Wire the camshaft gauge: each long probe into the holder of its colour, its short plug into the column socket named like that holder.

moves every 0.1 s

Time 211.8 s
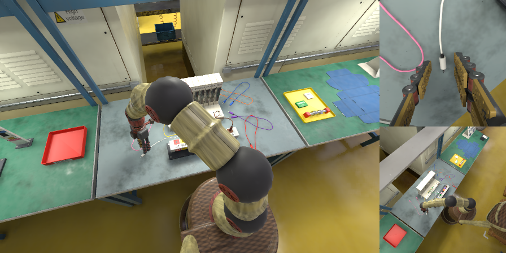C558 R436712343494598479576491435039e493567308

R500520495
R500517496500499500500
R500513495
R500510496
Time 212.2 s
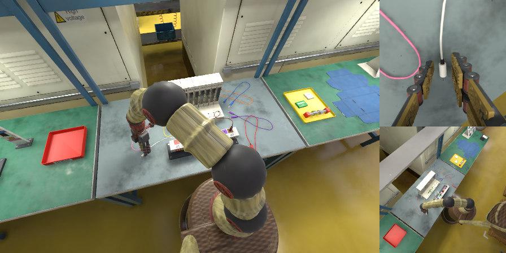C558 R435720341495598478578490438026e490572310

R500507497
R502505498
hold
hold
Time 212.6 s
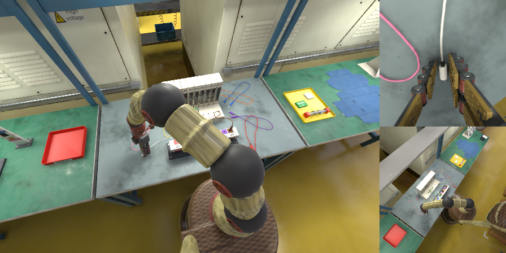C558 R435722341495598479578490438021e489574311

hold
R501499500500500500486
hold
hold
hold
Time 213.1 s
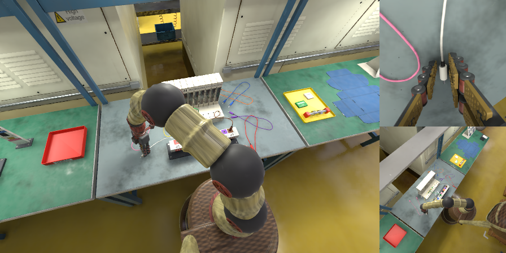C558 R435722341495598479578490438019e489574311

R502499499
hold
hold
hold
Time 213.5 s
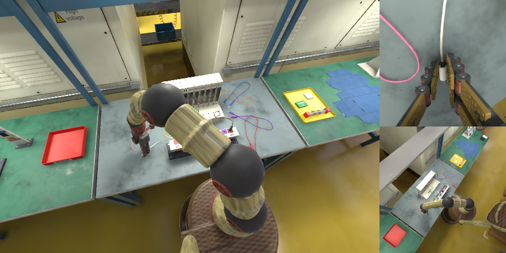C558 R435722341495598479578490438012e489574311

hold
hold
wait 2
R501495499
R501490499
